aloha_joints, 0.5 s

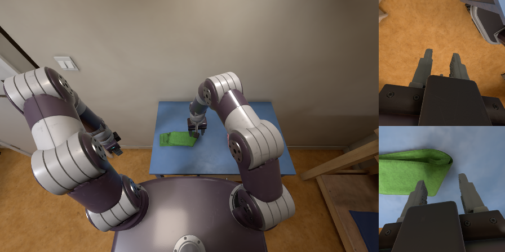R joints -21 45 28 83 -1 24 16, 447 -38 867, -1 -1 -100, 11 -99 1, 56. L joints 33 22 38 107 1 12 -83, 323 356 916, 1 0 -100, -76 -64 0, 33. Torso joints 779. Base. Head 0 58. Camera 11 1 1640, 53 0 -85, 0 -100 0
[0.569, 0.389, 0.669, 1.862, 0.018, 0.216, -1.456, 0.35, -0.373, 0.794, 0.486, 1.451, -0.011, 0.416, 0.272, 0.60, 0.779, 0.000, 0.000, 0.000, 0.000, 1.012]

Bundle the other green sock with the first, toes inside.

[0.569, 0.389, 0.669, 1.861, 0.018, 0.216, -1.456, 0.35, -0.373, 0.935, 0.503, 1.358, -0.013, 0.352, 0.274, 0.60, 0.779, 0.000, 0.000, 0.000, 0.001, 1.011]
